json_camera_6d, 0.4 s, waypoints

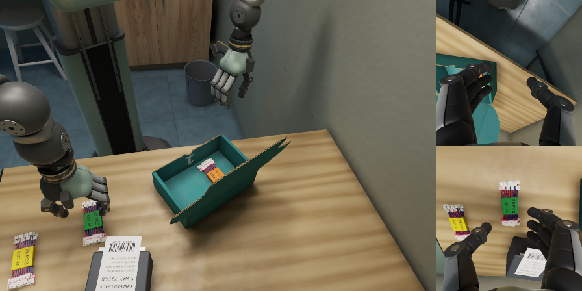R -307 139 648, -9 63 77, 93 -23 29, 61, tips 0 -40 145, 23 39 146, 0 38 146, -23 38 147. L 41 -144 847, -11 76 64, 75 -36 55, 60, tips 0 40 145, 23 -38 146, 0 -38 147, -23 -38 146. Base. Camera 1515, 9 -63 -77
{"right": {"position": [-0.307, 0.139, 0.648], "rotation": [-0.359, -0.743, 0.565, 0.929, -0.228, 0.291], "gripper": 0.061, "thumb": [0.000, -0.040, 0.145], "index": [0.023, 0.039, 0.146], "middle": [0.000, 0.038, 0.146], "ring": [-0.023, 0.038, 0.147]}, "left": {"position": [0.041, -0.144, 0.847], "rotation": [-0.649, -0.539, 0.537, 0.753, -0.356, 0.553], "gripper": 0.060, "thumb": [0.000, 0.040, 0.145], "index": [0.023, -0.038, 0.146], "middle": [0.000, -0.038, 0.147], "ring": [-0.023, -0.038, 0.146]}, "base": [0.000, 0.000, 0.000]}

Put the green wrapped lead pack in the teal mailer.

{"right": {"position": [-0.312, 0.166, 0.696], "rotation": [-0.352, -0.746, 0.565, 0.932, -0.221, 0.288], "gripper": 0.058, "thumb": [0.000, -0.038, 0.145], "index": [0.023, 0.037, 0.146], "middle": [0.000, 0.037, 0.146], "ring": [-0.023, 0.037, 0.147]}, "left": {"position": [0.041, -0.144, 0.846], "rotation": [-0.649, -0.539, 0.536, 0.753, -0.356, 0.553], "gripper": 0.059, "thumb": [0.000, 0.039, 0.145], "index": [0.023, -0.038, 0.146], "middle": [0.000, -0.038, 0.147], "ring": [-0.023, -0.038, 0.146]}, "base": [0.000, 0.000, 0.000]}
